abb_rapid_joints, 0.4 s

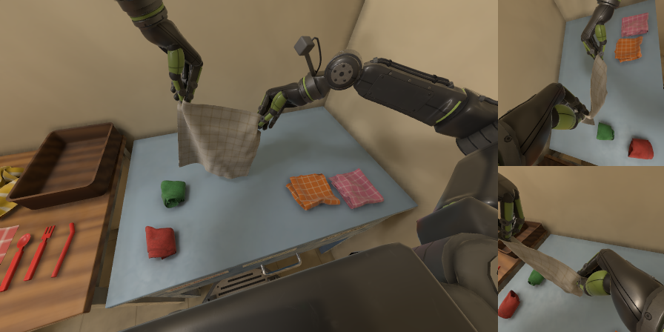R joints 90 66 -81 112 103 -51 54, 463 -149 1066, -22 66 -71, 97 14 -17, 0, tips 12 46 123, 21 49 125, 2 50 126, -13 47 121, -28 49 110. L joints 128 13 -114 70 134 -79 -2, 479 27 1157, -30 28 -91, -54 74 41, 0, tips 11 -49 122, 22 -49 125, 2 -52 128, -13 -47 122, -27 -49 109. Torso joints 409. Base. Head -15 52. Camera 96 -21 1371, 59 -16 -79, -26 -97 0
T_ROB_R: MoveAbsJ [90.2,65.7,-81.2,112.1,102.7,-51.3,54.1], vmax, fine, tool0;
T_ROB_R: g_MoveTo 0.0;
T_ROB_R: Set_thumb [11.7,45.8,123.2];
T_ROB_R: Set_index [21.4,49.3,125.3];
T_ROB_R: Set_middle [1.6,50.3,125.9];
T_ROB_R: Set_ring [-12.5,46.7,121.2];
T_ROB_R: Set_little [-27.9,48.7,109.6];
T_ROB_L: MoveAbsJ [128.5,13.2,-113.7,70.4,133.9,-78.8,-2.3], vmax, fine, tool0;
T_ROB_L: g_MoveTo 0.0;
T_ROB_L: Set_thumb [11.0,-48.7,122.1];
T_ROB_L: Set_index [22.1,-48.9,125.2];
T_ROB_L: Set_middle [2.2,-51.8,128.0];
T_ROB_L: Set_ring [-12.9,-47.3,121.8];
T_ROB_L: Set_little [-27.4,-48.7,109.0];
Set_torso [409.3];
Set_base [0.0,0.0,0.0];
Set_head [-15.1,52.1];

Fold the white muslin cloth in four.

T_ROB_R: MoveAbsJ [94.3,63.1,-81.0,108.9,102.7,-60.2,55.1], vmax, fine, tool0;
T_ROB_R: Set_thumb [21.4,84.8,97.7];
T_ROB_R: Set_index [18.1,24.3,112.0];
T_ROB_R: Set_middle [5.7,36.0,118.0];
T_ROB_R: Set_ring [-12.5,47.4,121.6];
T_ROB_L: MoveAbsJ [129.7,14.8,-116.4,73.9,133.1,-75.0,12.2], vmax, fine, tool0;
T_ROB_L: Set_thumb [21.6,-85.6,98.2];
T_ROB_L: Set_index [18.1,-23.4,111.2];
T_ROB_L: Set_middle [5.7,-34.0,117.5];
T_ROB_L: Set_ring [-12.8,-47.7,121.8];
T_ROB_L: Set_little [-27.1,-49.1,108.7];
Set_base [0.2,0.0,0.0];
Set_head [-15.2,52.1];
